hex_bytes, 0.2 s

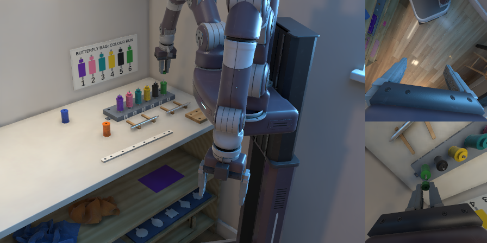R -66 745 1874, -7 98 17, -91 0 -41, 19. L 125 665 824, 0 100 1, 95 0 -31, 94. Base. Camera 1704, 2 48 88, 100 -4 0

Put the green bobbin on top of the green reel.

814803864800800800E0C7FD803801800800800000800800800
